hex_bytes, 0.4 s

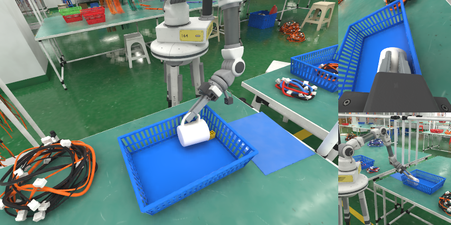R 33 414 464, -71 49 -51, -27 47 84, 14. Camera 510, -5 64 77, 100 8 0

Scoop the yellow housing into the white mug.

78A7EC74A6788539F6FFF
